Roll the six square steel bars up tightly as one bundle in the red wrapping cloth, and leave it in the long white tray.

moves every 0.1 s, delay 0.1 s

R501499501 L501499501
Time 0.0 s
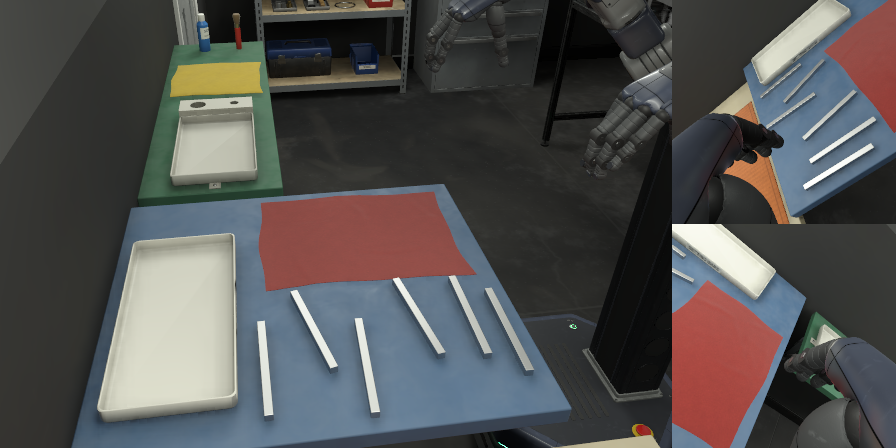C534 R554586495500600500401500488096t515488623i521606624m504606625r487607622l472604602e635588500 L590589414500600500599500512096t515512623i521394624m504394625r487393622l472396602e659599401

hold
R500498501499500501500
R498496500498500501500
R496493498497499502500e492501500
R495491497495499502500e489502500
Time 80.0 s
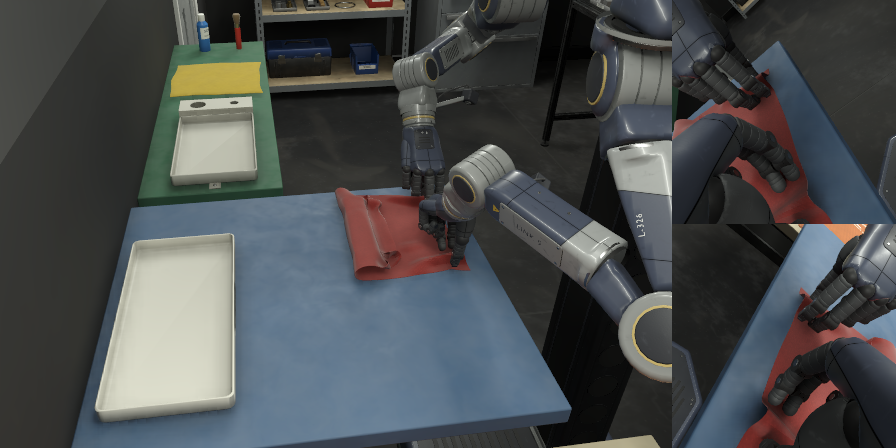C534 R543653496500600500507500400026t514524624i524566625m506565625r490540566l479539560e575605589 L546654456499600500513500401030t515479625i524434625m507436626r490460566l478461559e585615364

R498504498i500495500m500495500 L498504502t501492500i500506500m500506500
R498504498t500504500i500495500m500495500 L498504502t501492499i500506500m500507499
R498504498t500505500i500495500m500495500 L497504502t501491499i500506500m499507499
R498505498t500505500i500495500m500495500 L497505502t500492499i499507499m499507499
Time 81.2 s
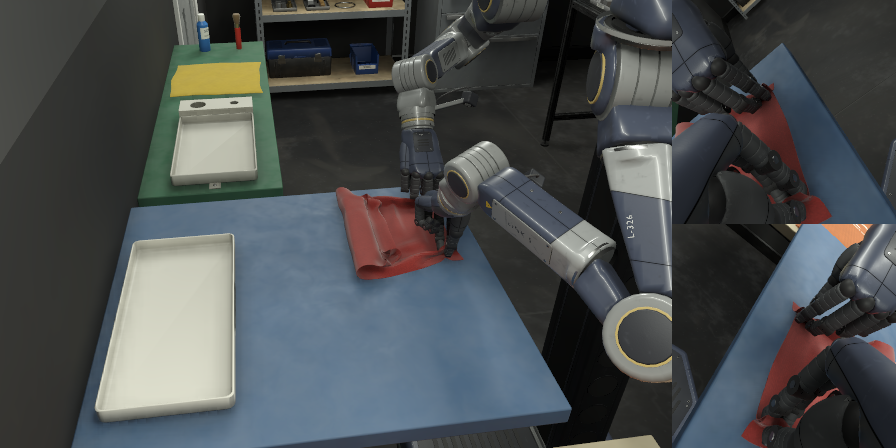C534 R542653492500600500507500400000t515535626i524548625m507549626r490540566l479539560e571608587 L545654459499600500513500401000t516464625i524452625m507452626r490460566l478461559e583618366

R493491500t501512496i499496498m499494497r500500499l500500499 L493490498t500493498i499501500m499504498
R493485499t502522491i497490496m499489494r500500497l500500498 L493485499t501482493i497507497m498509494r500500498l501500499
R496488499t504531485i495485493m498484491l500500497 L496489499t503472487i495513494m498514491r500500497l501500497
Rt503532485m497484491r500500497 Lt503468485i495515493m498516490
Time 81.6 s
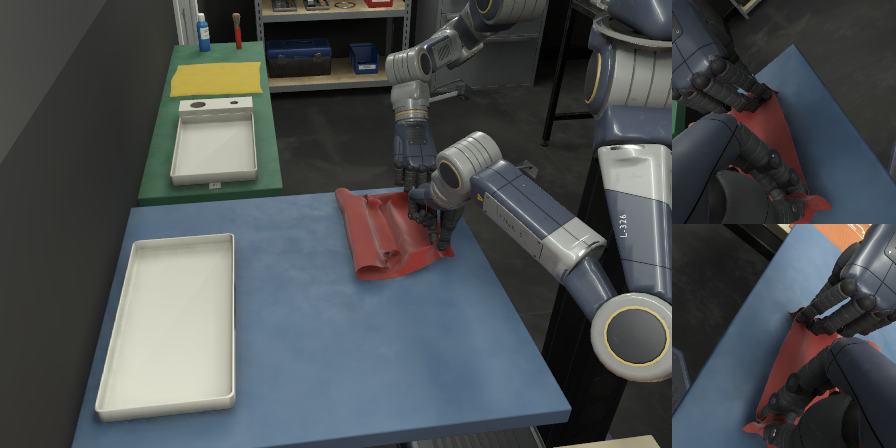C534 R539650493500600500507500400000t515538625i524549625m507549626r490540565l479539559e568608587 L542650458500600500513500401000t515462625i524450625m506451626r490460566l478461559e580618367

Rr500500497l501501497 Lr500500497
Rr500500497 L501500500r500500497l501499498
Rr500500497l501501498 Ll501499498
Rr500500497l500500498 Lr500500497l501499498
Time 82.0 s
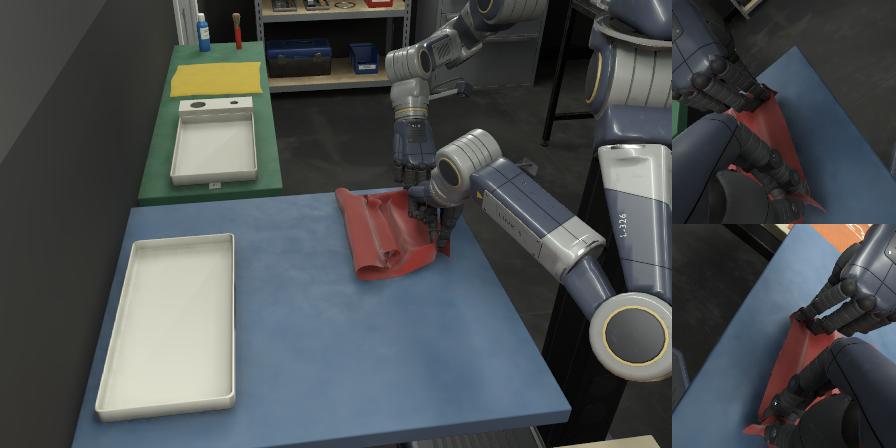C534 R538649492500600500507500400000t515538625i522548625m507548626r490540561l479540555e568608586 L542649458500600500513500401000t516462625i525452625m507451626r490460562l479460556e579618367

R500500500l500500498 Lr500500497l500500498
R500501500r500501497l500500498 Ll500500498
Rl500501498 Lr500499497l500500498
hold
Rr500501499 Ll500499499
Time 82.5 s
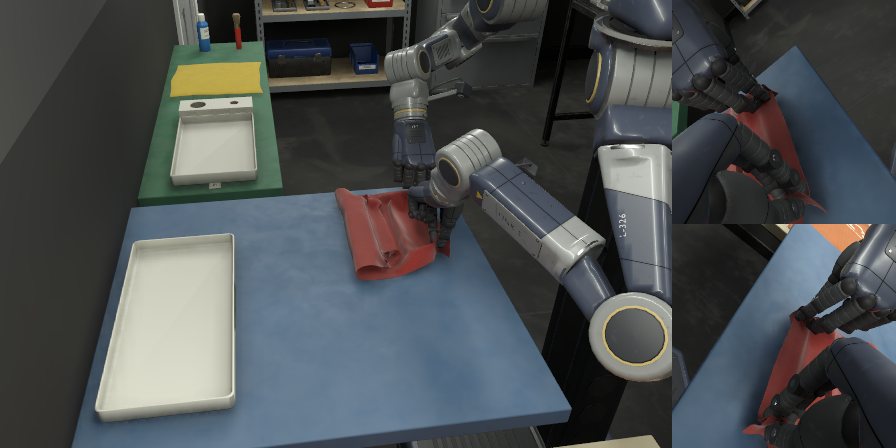C534 R538649492500600500507500400000t515538625i522548625m507548626r490541557l479541552e568608586 L542649458500600500513500401000t516462625i525452625m507451626r491460558l479460552e579618367

Rl500501499 Lr499499499l500499499
Rr499501499
Rr499501499 Lr499499499l500499499
R498496500 L497497499r500498499
R492489499r500501499 L492490499
R484484499 L484484498
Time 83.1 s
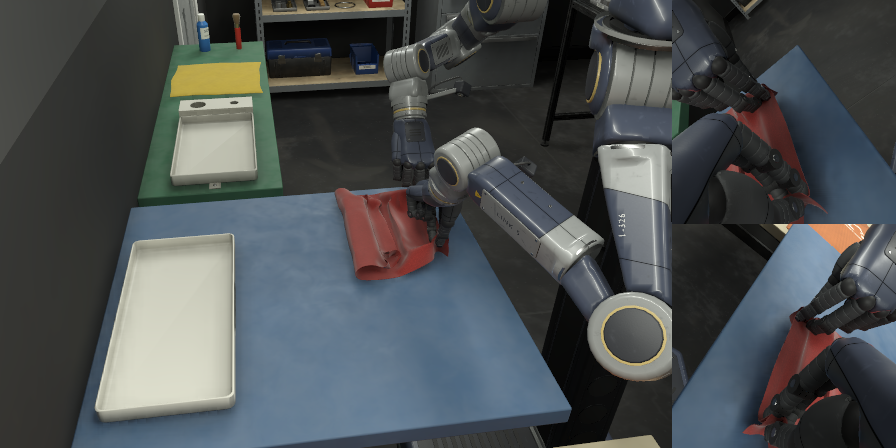C534 R537648492500600500507500400000t515538625i522548625m507548626r490542556l478542551e567608586 L541648458500600500513500401000t516462625i525452625m507451626r490458556l478458551e579618368

R475481498 L476480496
R468481496 L468481495
R463484495 L463485495
R460489495 L460490495
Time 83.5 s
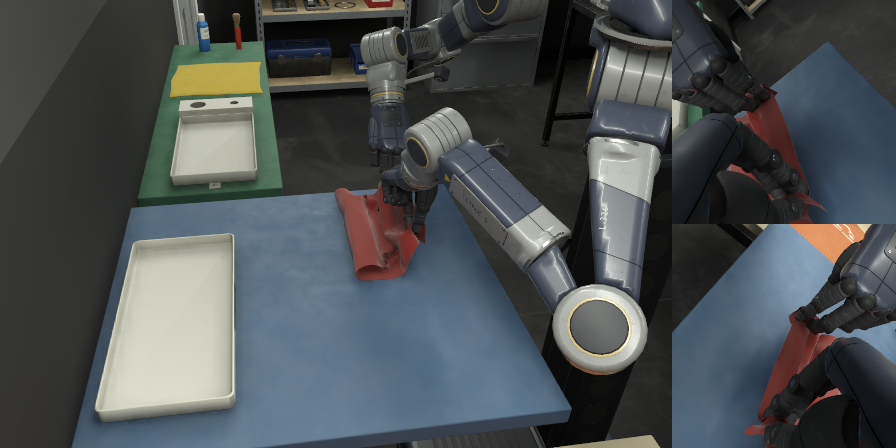C534 R525640491500600500507500400000t515538625i522548625m507548626r490543556l478542551e556607584 L528640457500600500513500401000t516462625i525452625m507451626r490457556l478458551e568618369

R459494495 L459494495
R460500495 L460499495
R461506495 L461505494
R467511496 L467511495
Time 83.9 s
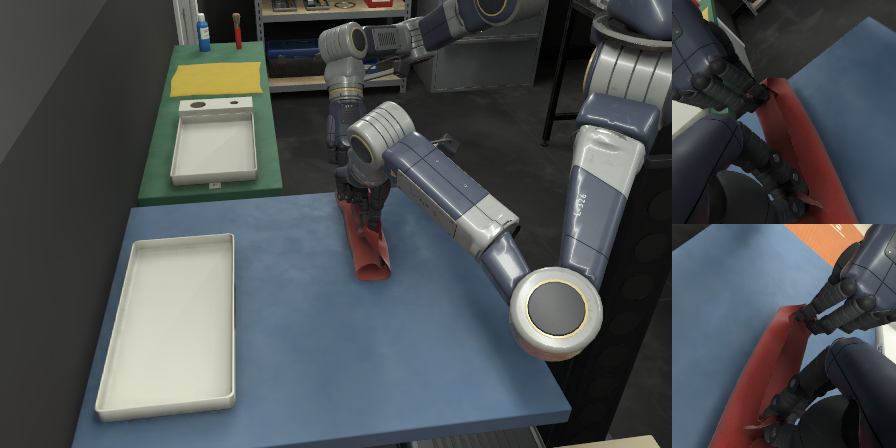C534 R507638489500600500507500400000t515538625i522548625m507548626r490543556l478542551e543605579 L510638455500600500513500401000t516462625i525452625m507451626r490457556l478458551e556613371

R477517497 L476517497
R486521498 L486521498
R494523499e501506496 L494522499
R497522500 L498522499
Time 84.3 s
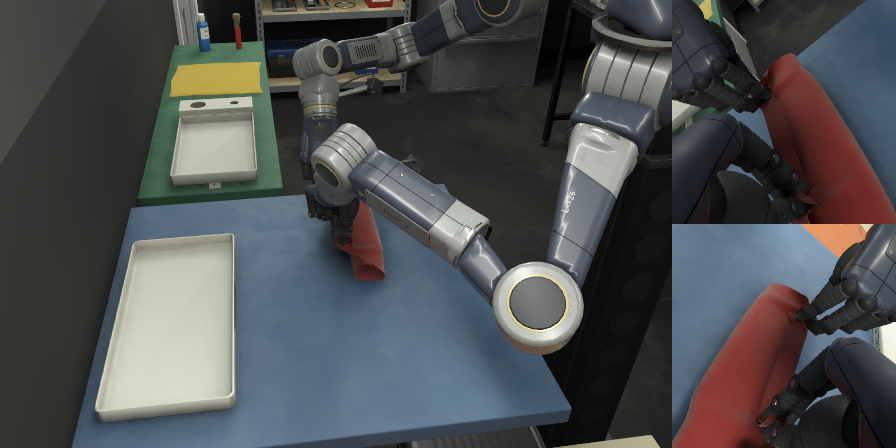C534 R497646488500600500507500400000t515538625i522548625m507548626r490543556l478542551e538606574 L500646454500600500513500401000t516462625i525452625m507451626r490457556l478458551e553614374

R498521501 L498521499
R499515501t504528487i497488494m498487492r500500501l500500501 L499516498t503472487i495511495m498513492r500500501l500500501e504503501
R499508504t502515494i500497498m499497496r500499504l500500503 L500508496t501485494i497502498m499503496r500502503l500500503
R499503507t501502498i503508501m500506499r500498509l501498506 L501504493t500498498i499495500m500494498r500501505l501502506
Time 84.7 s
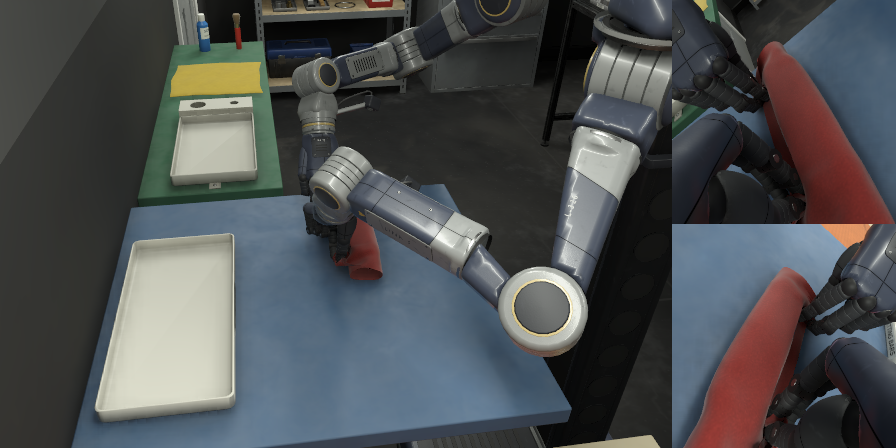C534 R496653488500600500507500400000t514538625i521549625m507548626r490543556l478542551e540609573 L500653454500600500513501401000t516461625i525451625m507451626r490457556l478458551e555616376

R499503509t501489499i505516500m500514499r500499506l501497507 L501503492t499513499i500481501m500482499r500502505l501503507
R499503509t500493500i502508499m500509499 L502502491t499507500i499493499m500491499r500501504
R500503510t499483501i501514499m500515500r500500502 L502502490t499517501i498486498m500486500r500500502
R499502509t499492501i501508500m500506501r500500502l500500502 L500501491t499508501i498493499m500496501r500500502l500500502
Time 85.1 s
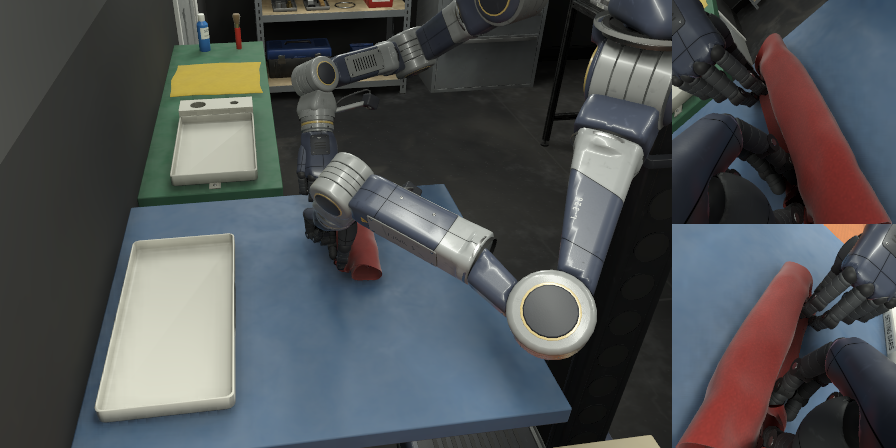C534 R496653491500600499507499400013t516534624i524562625m506560624r490541563l479539558e541609574 L500654450500600501514501401015t515467624i524437626m506438625r490459562l479461558e557616374

R495501507t499486501i500514499m500512501 L496501492t500513500i498487498m500489500r500500502
R490501504t500488500i500517498m500512500r500499501 L492500494t500513500i498485498m500488500r500500502
R487501501i499516499m500511500r500499501 L488499496t500514500i499485499m500489500r500500502
R487500499i499508500m500507500 L486499497t500512500i501494501
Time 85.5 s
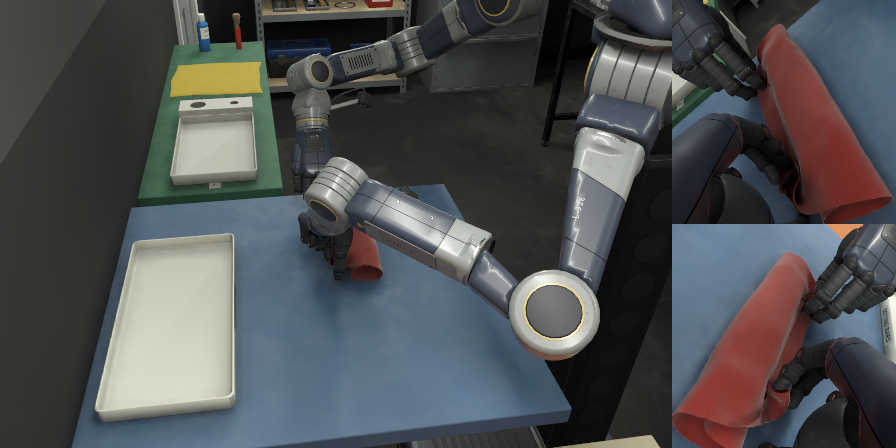C534 R492654494500600500507500400042t516519624i524580624m506574625r490541565l478539560e541609575 L497654448500600500514500401043t515481624i522421623m506425625r490459565l479461560e557616374

R486500498t499496500i499497502m500502500 L486499498t500505500i502503502r500501501
R487499498t499497500i500493502 L487499499t500499500
R487499498t499498500i500493501e488494495 L487499499i501505501
R488498498t499500500i500495500 L488497498t500497500
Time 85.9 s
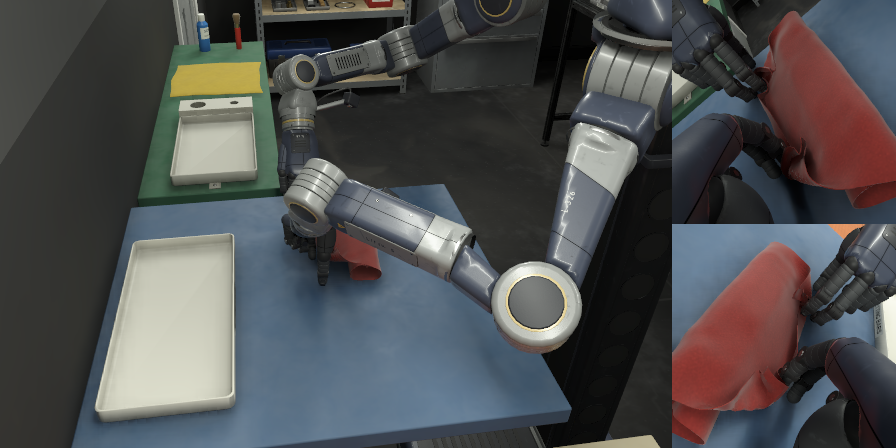C534 R486654493500600500507500400050t515514624i524581625m506578625r490540566l478539560e537608572 L491654447500600500513500401052t515487624i524420625m506421625r490460566l479461560e552614375

R490494498t500501500i500497500 L490493498i500502500
R495492499i500499500 L495492500t500499500
R499495500i500501500 L499496500i500499500
R501498500 Li500499500
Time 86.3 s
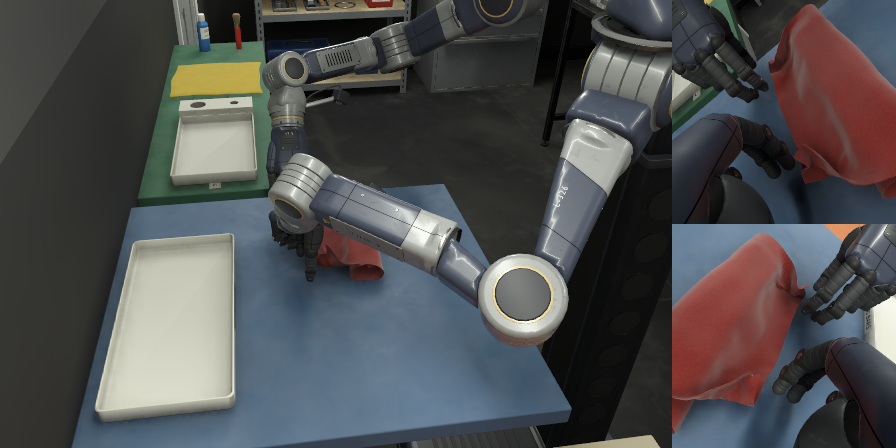C534 R482652493500600500507500400048t515515624i524577625m506578625r490540566l478539560e533605571 L487652446500600500513500401049t515485624i524422625m506421625r490460566l479461560e549612376

hold
hold
hold
R501490500 L501490500e497493497
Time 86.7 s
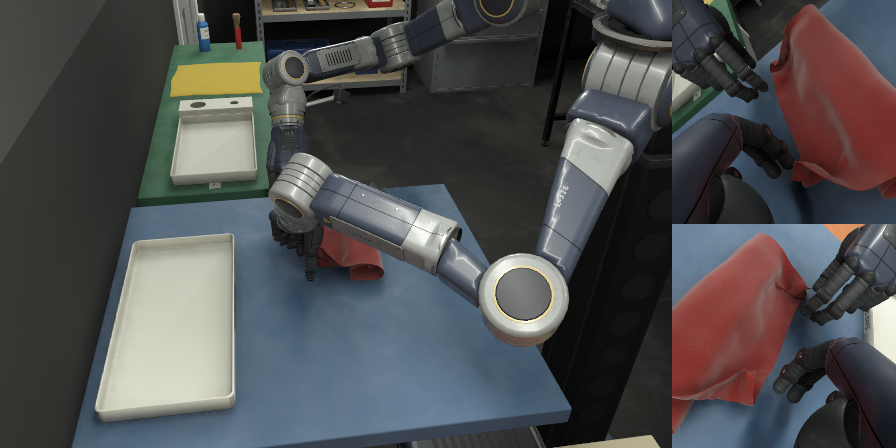C534 R482651493500600500507500400048t515515624i524578625m506578625r490540566l478539560e533605571 L487652446500600500513500401049t515485624i524421625m506421625r490460566l479461560e549612376

R502481500500501500500t500496500i500505500m500505500 L502481500500498500500t500504500i500496500m500496500e496491495
R506478499499508499500t500494500i500507500m500507500 L506478502501491499500t500507500i500493500m500493500e502496494
R510480499498517498500t500494500 L510481504503484498500t500506500
R515487499497525497500 L514488506504476498500
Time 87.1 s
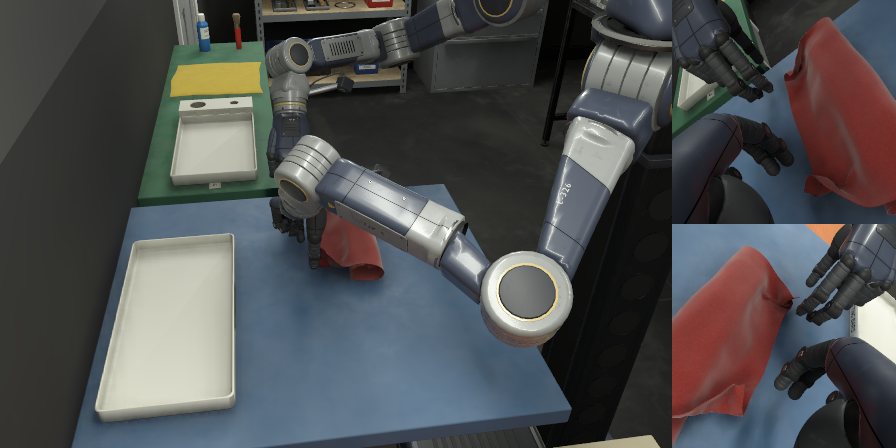C534 R483644493501600499498499400057t515511624i524583625m506583625r490540566l478539560e533603573 L488644447501600501523501403058t515489624i524417625m507417625r490460566l479461560e548610374

R519496498497530496500 L518496508504470497500
R520499498496533496500e530514510 L519498508504467497500
R520499498496533496500 L518499508505466497500
R519499498496533495500 L518499509505467496500
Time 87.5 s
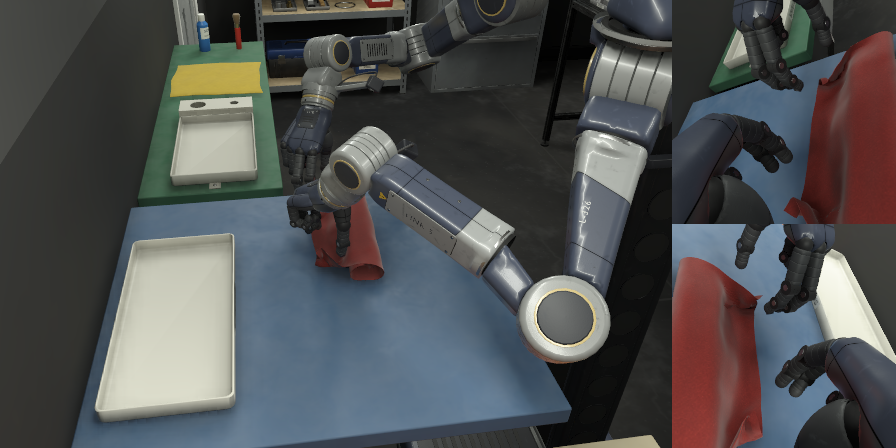C534 R491642492504600492454495412061t515509624i524585625m506585625r490540566l478539560e545608578 L495642450502600508563505423062t515491624i524415625m506415625r490460566l479461560e559617373

R519499497496533495500 L518499509505467496500
R520500497496533496500 L518499508505467497500
R520500498497533496500 L518499508505467497500e521522529
R517499499497530496500 L516499507504470497500
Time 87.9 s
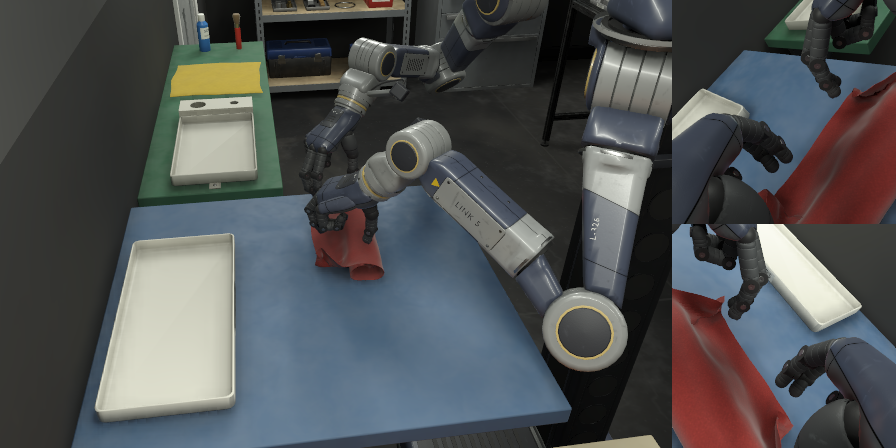C534 R500642490505598483417495445061t515509624i524585625m506585625r490540566l478539560e558618575 L503642454501598518593506463062t515491624i524415625m506415625r490460566l479461560e572629382

R515499499497526497500 L514499506503475497500
R511499499498520497500 L511500505502481498500
R508499499499513498500 L508501503501486498500
R505500499500507499500 L504500501501493499500
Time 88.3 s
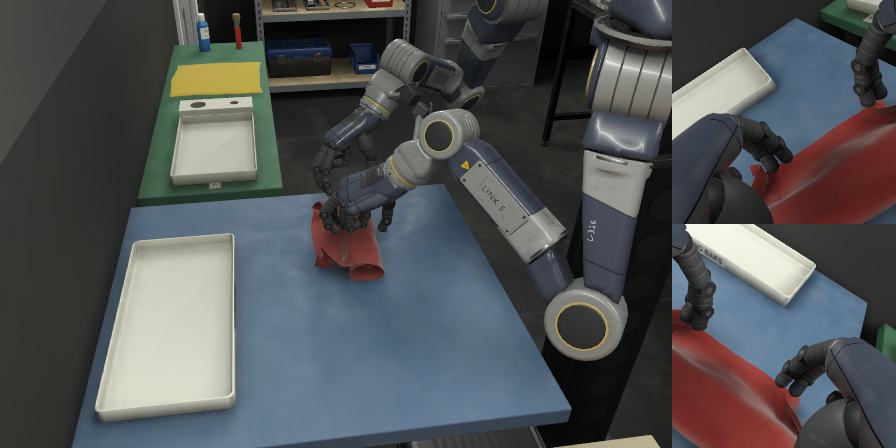C534 R505641489502597477403497478061t515509624i524585625m506585625r490540566l478539560e567627567 L508641457497597522600503498062t515491624i524415625m506415625r490460566l479461560e578635394

L502500500
hold
hold
R502507500 L502506500
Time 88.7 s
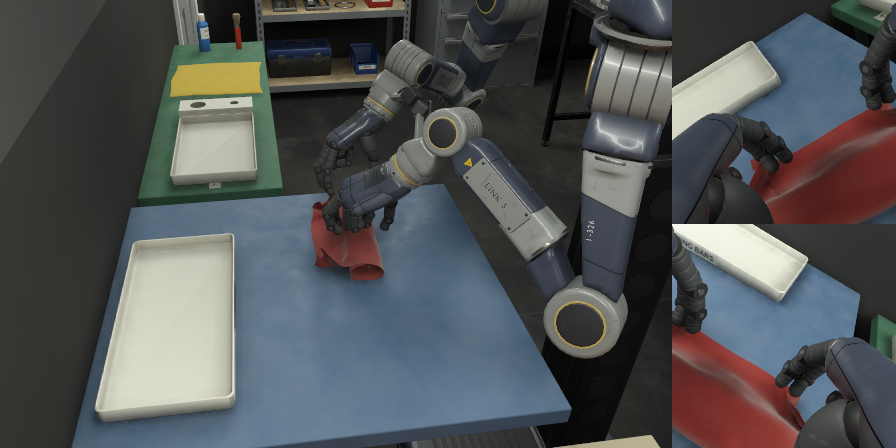C534 R506641489502597477402498482061t515509624i524585625m506585625r490540566l478539560e568629565 L509641457497597523600502502062t515491624i524415625m506415625r490460566l479461560e579636396

R503513500 L503512500
R503515501 L504515500
R503515501 L503515500
R503515500 L503515500
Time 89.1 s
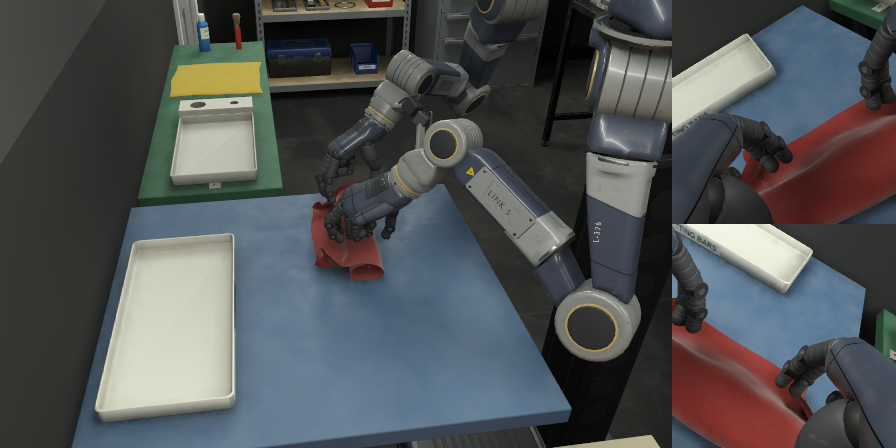C534 R506647489502597477402498482061t515509624i524585625m506585625r490540566l478539560e570627567 L510647457497597523600502501062t515491624i524415625m506415625r490460566l479461560e582636394

R503513500 L503513500
R502508500 L502508500
hold
hold
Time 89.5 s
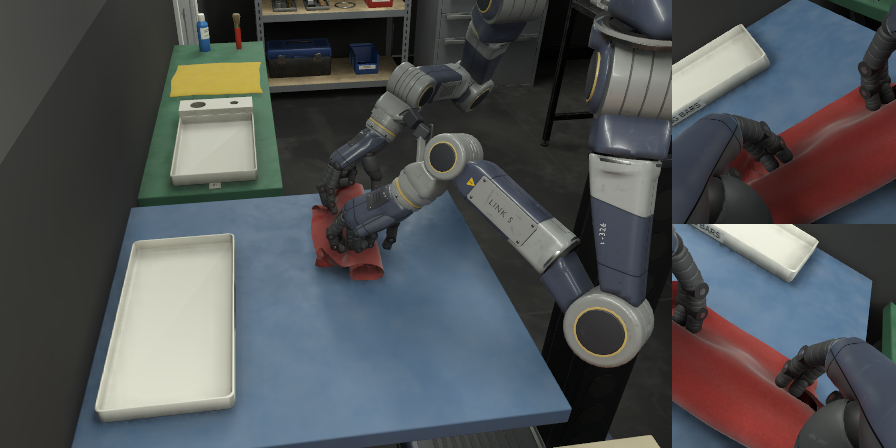C534 R507651489502597477402498482061t515509624i524585625m506585625r490540566l478539560e572626569 L510651458497597523600502501062t515491624i524415625m506415625r490460566l479461560e583634389

Rt500506500i500496500m500496500 Lt500494500i500504500m500504500
Rt500514500i500488500m500488500 Lt500486500i500512500m500512500
Ri500488500m500488500 Li500512500m500512500
Rt500511500i500488500m500488500 Lt500489500i500512500m500512500
Rt500510500i500488500m500488500 Lt500491500i500512500m500512500
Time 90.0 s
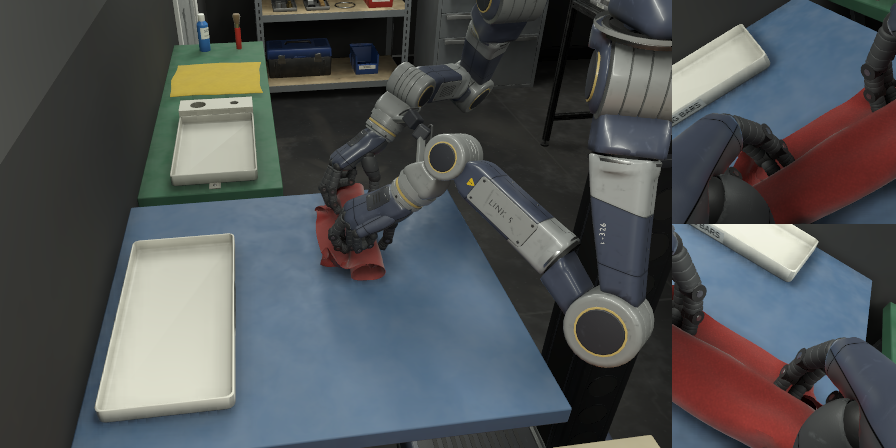C534 R507651489502597477402498482042t515519624i524576625m506576625r490540566l478539560e572626569 L510651457497597523600502501043t515481624i524423626m506424625r490460566l479461560e583634389

R502500500t500510500i500487500m500489500 Lt500491500i500513500m500512500
Rt500507499i499495499m500496499 Lt500496499i499504499m500504499
Rt501523495i498488497m499489496r500500498l501500498 Lt501480495i498511497m499510496r500499498l500500498
Rt503535489i497482494m499483493r500500497l501500497 Lt502467490i497517495m499516493r500500497l501500497
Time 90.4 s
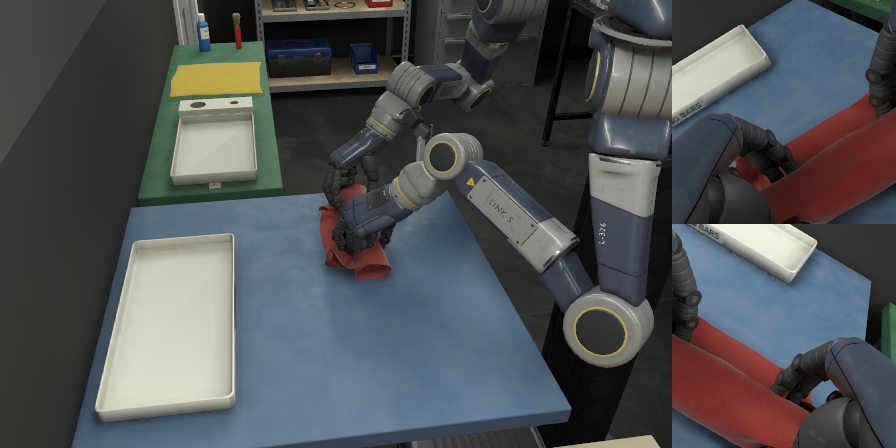C534 R507651489502597477402497482037t515518626i525571627m507570627r490540566l478539560e573626569 L510651457497597523600503502037t515481625i525429627m507430627r490460566l479461560e583634389

Rt503537488i498479494m499481493 Lt503464489i498520495m499518493
Rr500500497l501500497 Lt503465489r500500497l501499497
Rr500500497 Li498519495r500500497
Rl501500498 Ll500500498
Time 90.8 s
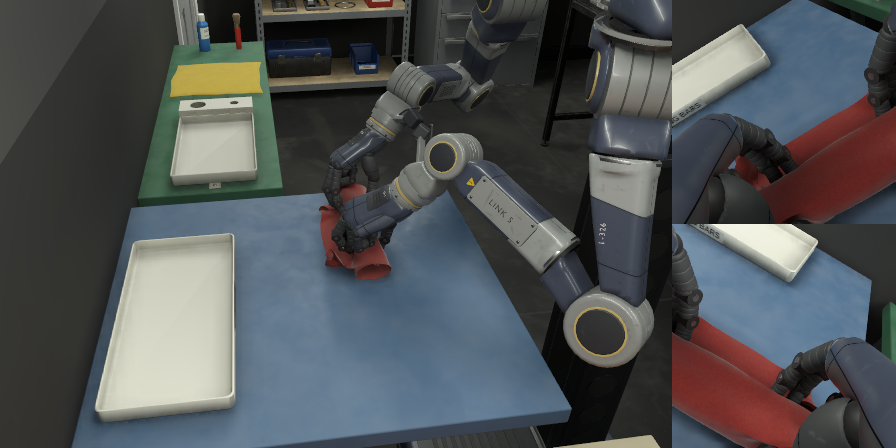C534 R507651489502597477402498482036t515520625i525571626m507570626r490540563l479539557e572626569 L510651457497597523600503502036t515480625i524429626m507430626r490460563l479461557e583634389

Rr500500497l500500498 Lr500500497l500500498
Rl500500498 Ll500500498
Rr500501497l500500498 Lr500499497l500499498
Rl500501498 Ll500499498
Ll500499498
R501500500r499501499 L501499500r499499498
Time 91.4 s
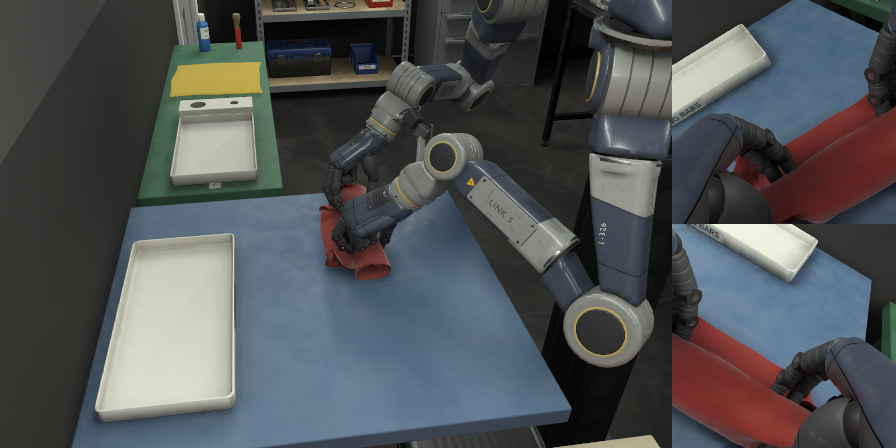C534 R507651489502597477402498482036t515520625i525571626m507570626r490541558l479540553e572626569 L510651457497597523600502502036t515480625i524429626m507430626r490459558l479459552e583634389

R501495500l500501499 L501494500l500499499
R501489500r500501499 L501489500r499499499
R501483500r500501499l500501499 L501483500r500498499
R502480500l500501499 L501479500
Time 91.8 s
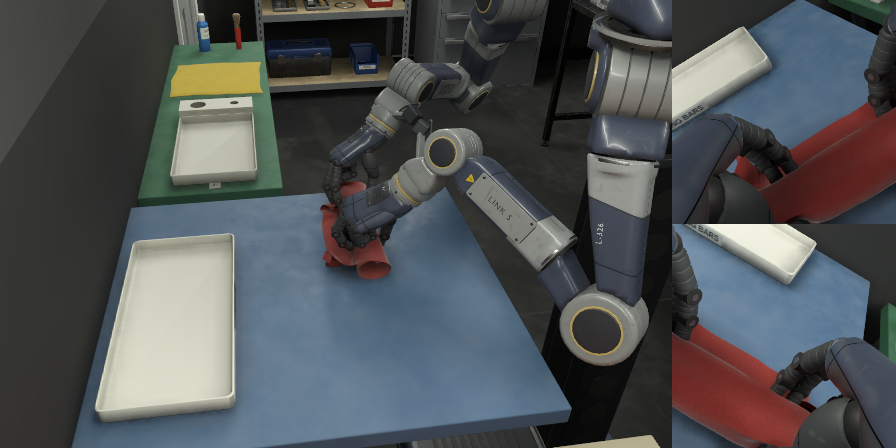C534 R507649489502597478402498482036t515519625i525571626m507570626r490542557l478541552e572627569 L510649458498597523600502502036t515480625i524429626m507430626r490458556l478458551e583635391

R502478499r500501499 L502476499
R501477500 L502477499
R501480500 L502482499
R501485500 L502486500
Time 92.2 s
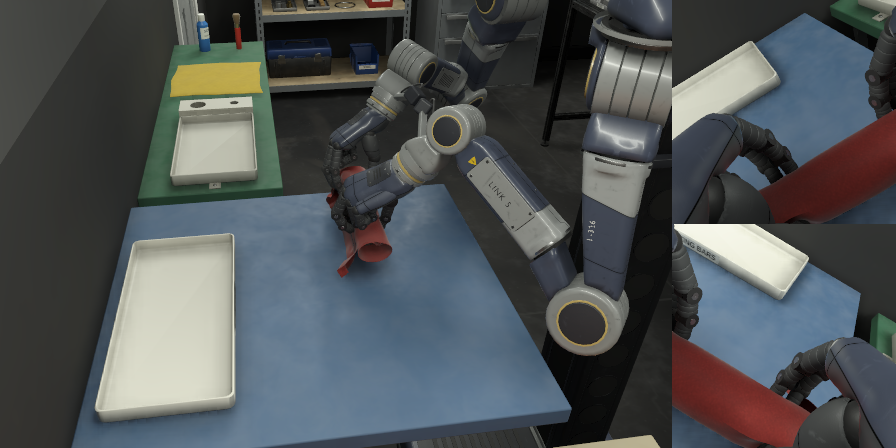C534 R507641489502597477402498482036t516519625i525571626m507570626r490542556l478542551e569628565 L510641457497597523600502502036t515480625i524429626m507430626r490457556l478458551e581637398

R502490500 L501491500e493500502
Le499500502
hold
hold
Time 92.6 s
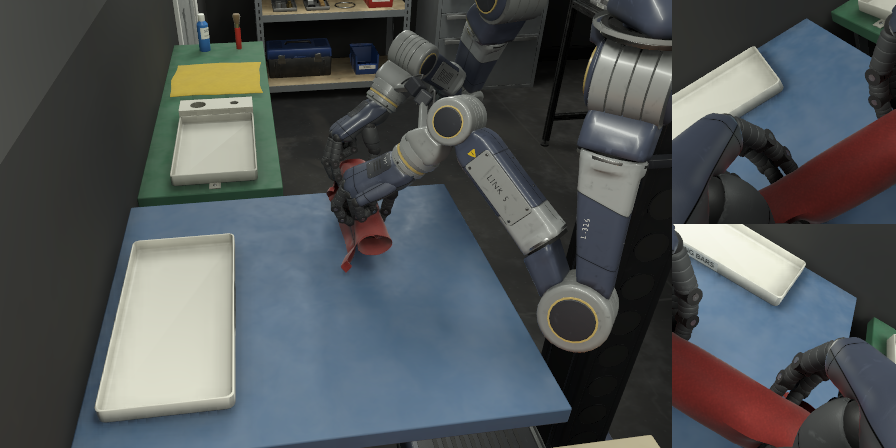C534 R507637489502597478402498482036t516519625i525571626m507570626r490543556l478542551e566629564 L510637458497597523600502502036t515480625i524429626m506430626r490457556l478458551e578637399

hold
R501499500500499500500
hold
hold
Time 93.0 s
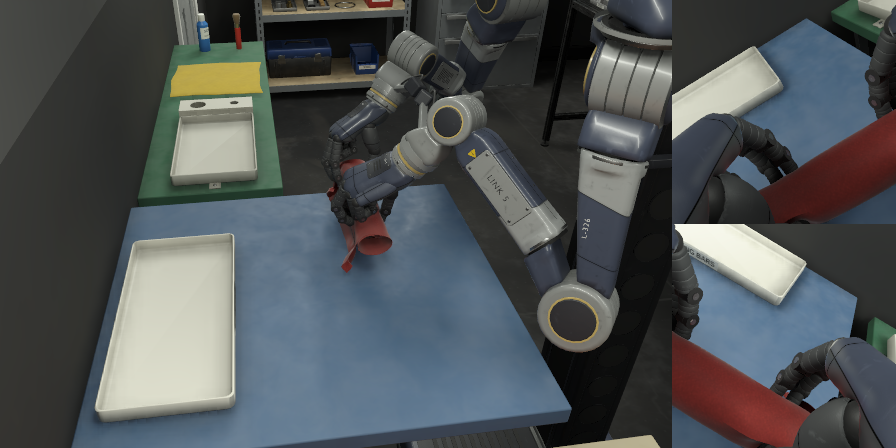C534 R507638489502597478402498482036t516519625i525571626m507569626r490543556l478542551e566629564 L510637458497597523600502502036t515480625i524429626m506430626r490457556l478458551e578637399

hold
R498498494 L498498493
R493498487 L493498487
R488498482 L488499481
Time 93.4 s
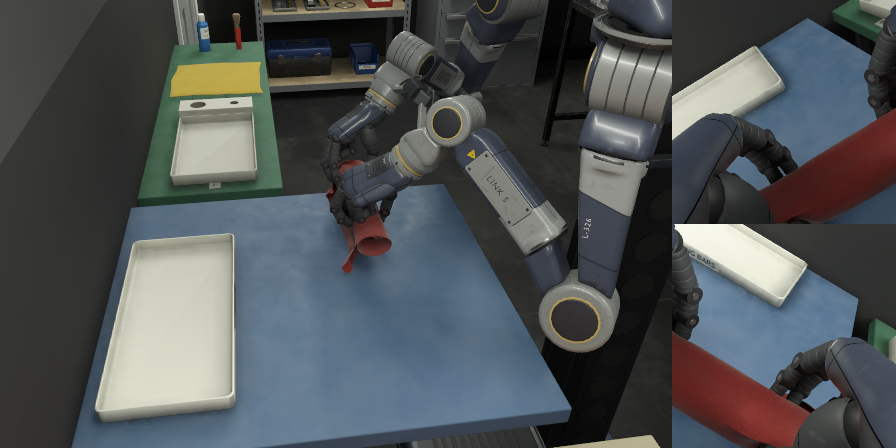C534 R506637488502597478402498481036t516519625i525571626m507569626r490543556l478542551e565629563 L509637456497597523600502502036t515480625i524429626m506430626r490457556l478458551e578637399

R484499478500499500500 L484499477500500500500
R480499473 L481499473500499500500
R477498470 L478499469e494493483
R475498466 L476498465e493491480
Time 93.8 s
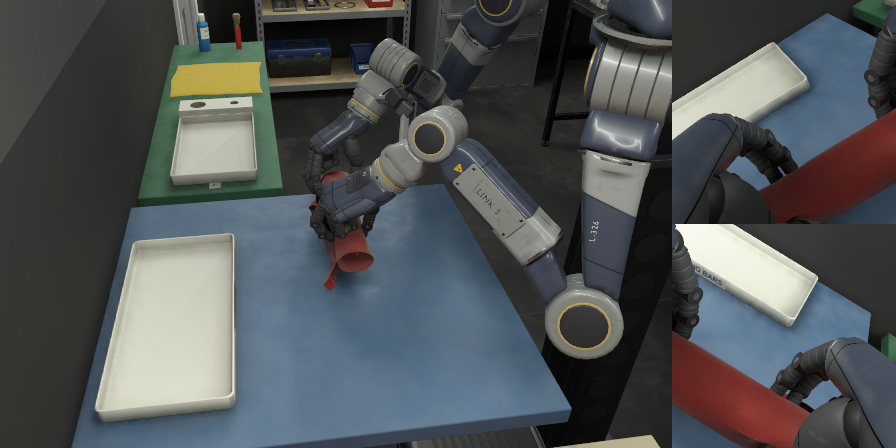C534 R497638477503598478402499481036t516519625i525571626m507569626r490543556l478542551e554630555 L501638446498597523600502502036t515480625i524429626m506430626r490457556l478458551e577635395

R473498464499499501500 L474498463e491490479
R472498463 L473498463500499501500e491489480
R472497463500499501500 L473498463e490488481
R472497464 L473498463e489487481
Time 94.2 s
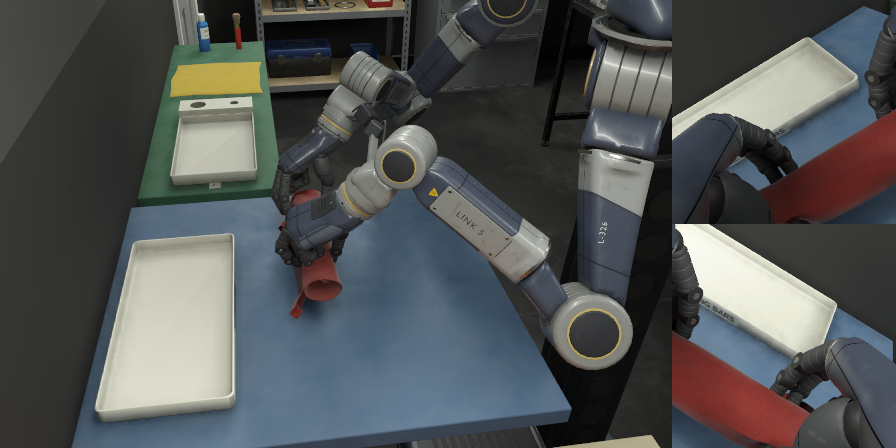C534 R484638461503598478402499480036t516519625i525571626m507569626r490543556l478542551e535624546 L488638430497597523600502503036t515480625i524429626m506430626r490457556l478458551e574631387

R472498465499499501500 L473498465499499500500e487487482
R470498470 L471498470e483486484
R468498476 L469499476e481485487
R466499484 L467499483e478484489
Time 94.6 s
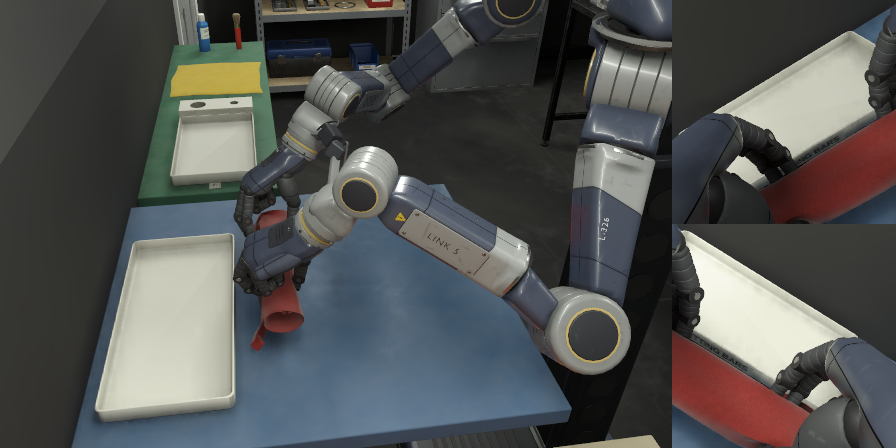C534 R473639448503598478402499479036t516519625i525571626m507569626r490543556l478542551e522616535 L476638417497597522600502504036t515480625i524429626m506430626r490457556l478458551e568626380

R464499490 L466499489500500501500e475484492
R465499494 L466499494e474485496
R467499497 L468499496e474485499
R472501498 L473501497e478487501
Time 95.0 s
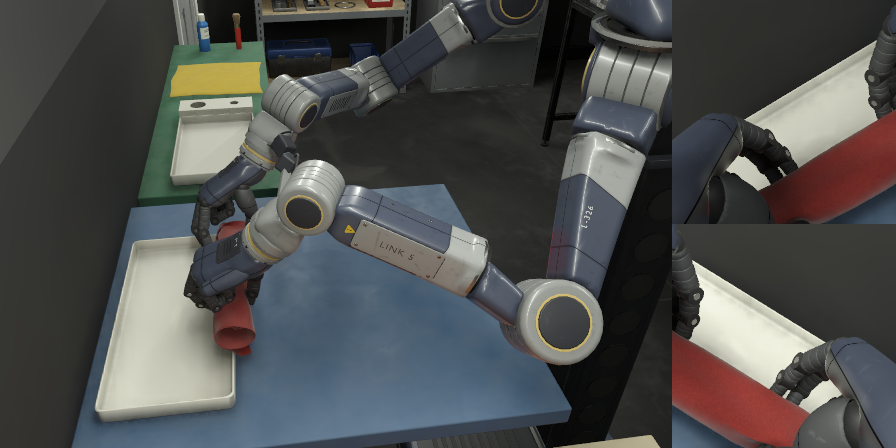C534 R455640442503598478402499479036t516519625i525571626m506569626r490543556l478542551e516610528 L459640410497597523600502504036t515480625i524429626m506430626r490457556l478458551e558619376

R476503498 L477503498e482490502
R479506499 L480506498e484492503
R481507499 L481508498e485493505
R481508499 L482509498e485492506
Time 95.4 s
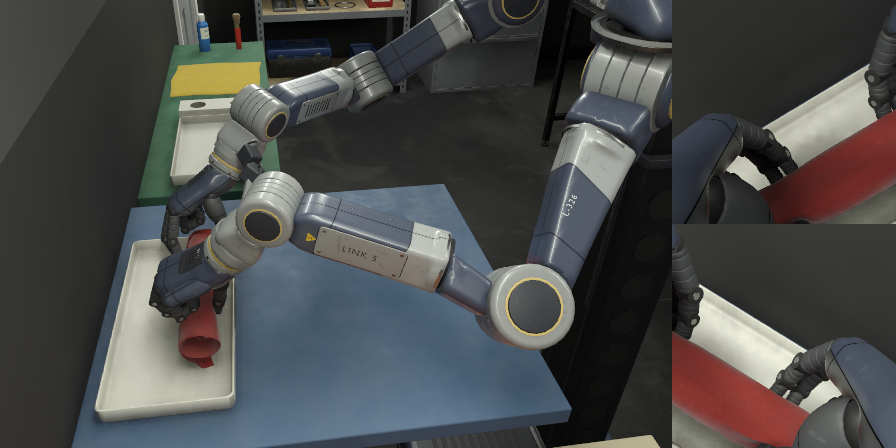C534 R445643441503597478402498479036t516519625i525571626m506569626r490543556l478542551e513605524 L449642409497597523600502504036t515480625i524429626m506430626r490457556l478458551e550614377

R482508499 L482508498e485492506
R484507500 L484507499e486493506
R487506500 L487506499e487493505
R491504500 L491504499
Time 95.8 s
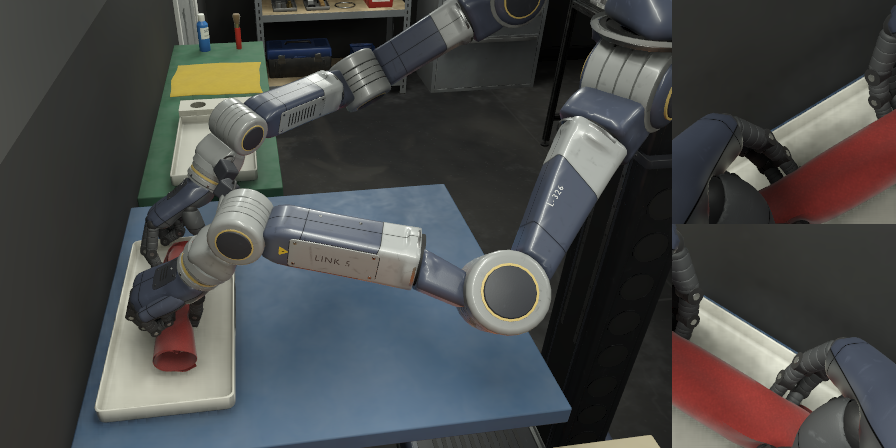C534 R436648440503597478402498479036t516519625i525571626m507569626r490543556l478542551e512603518 L440648408497597523600502504036t515480625i524429626m506430626r490457556l478458551e544612380

R495504501 L496504500
L499502500
hold
hold
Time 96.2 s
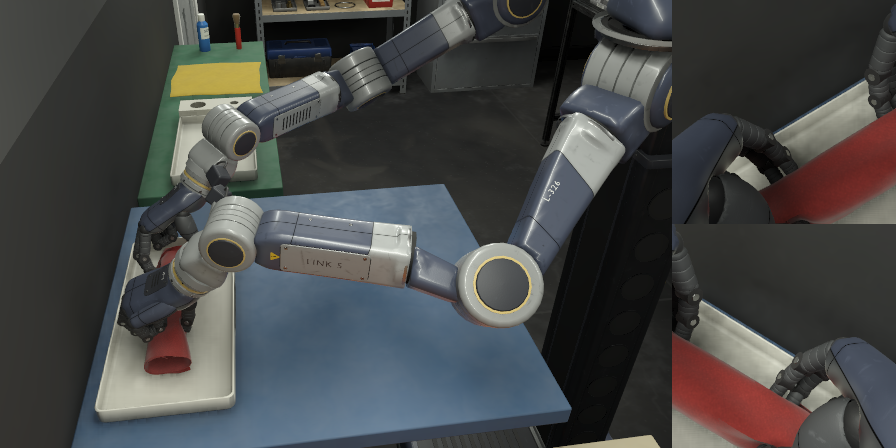C534 R433649439503597478402498479036t516519625i525571626m507569626r490543556l478542551e511601516 L437650408497597523600503504036t515480625i524429626m506430626r490457556l478458551e542611381

R501500501
hold
R501497501 L501497501
hold
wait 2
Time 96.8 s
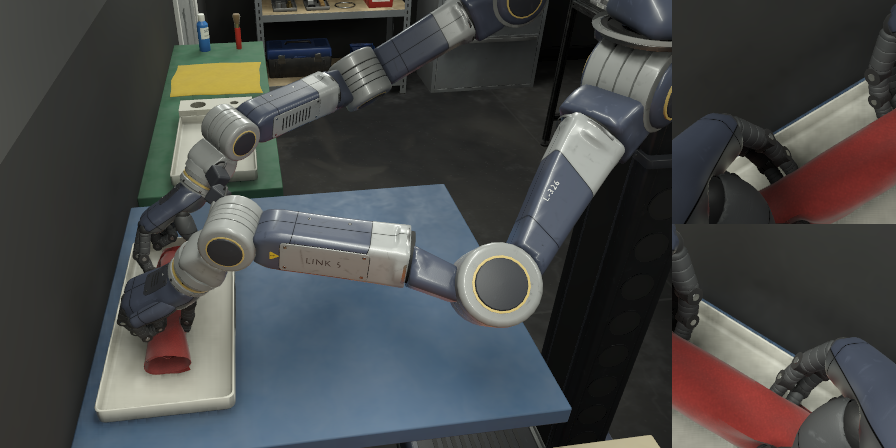C534 R433649439503597478402498479036t516519625i525571626m507569626r490543556l478542551e511601515 L437649408497597522600502504036t515480625i524429626m506430626r490457556l478458551e542610381

hold
L502497501
hold
L501497501
R502497502
R502499501500500500500 L501499501
R501499501t501530491i497485496m499487495r500500501l500499501 Lt502471492i498514496m499513495r500501502l500500501
Rt500513497i498497499m500499498r500499506l501499504 Lt501488497i499502498m500501498r500502504
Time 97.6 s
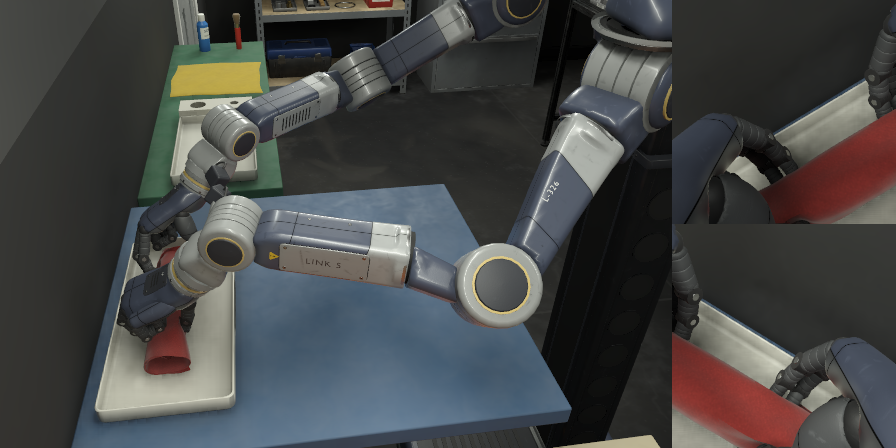C534 R433649439503597478402498479036t516519625i525571626m507569626r490543556l478542551e511601515 L437649408497597522600503504036t515480625i524429626m506430626r490457556l478458551e542611381

Rt499498499i499507499m500509499r500498505l501498507 Lt500503499i500493499m500492499r500502508l501502504
Rt499494499i500509499m500511499r500498508l501499505 Lt500507499i500491499m500490499r500501505l501503507
Rt499493499i500509499m500511500l500499502 Lt500509500i500492500m500490500l501502506
Rt500494500i500505500m500505500r500500504l500500502 Lt500506500m500495500r500500502
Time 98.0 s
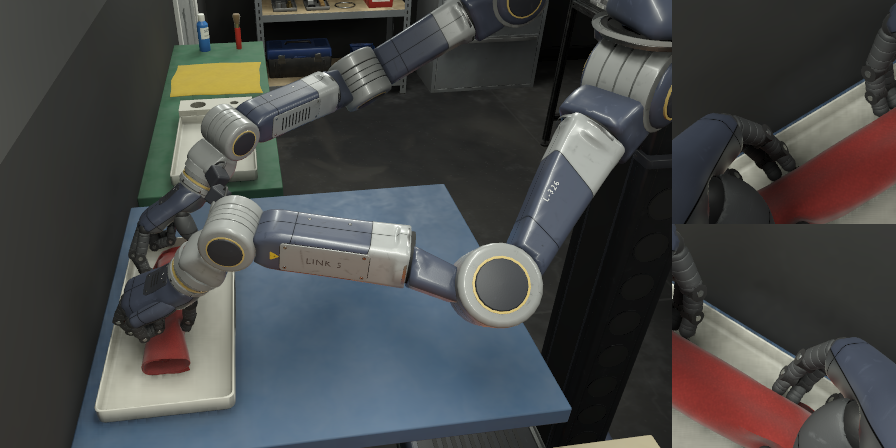C534 R433649439503597478402498479047t515516624i524578625m506578625r490540563l479540557e511601515 L437649408496597522600503504047t515484624i524422625m506422625r490459563l479461557e542611381

Rt500498500i500501500m500501500 Lt500502500i500499500m500499500r500500502l500500502
Rt500498500i500501500m500501500 Lt500501500i500499500m500499500
R502498501l500500501 L501498501r500500502
R502496501m500501500 L501496502
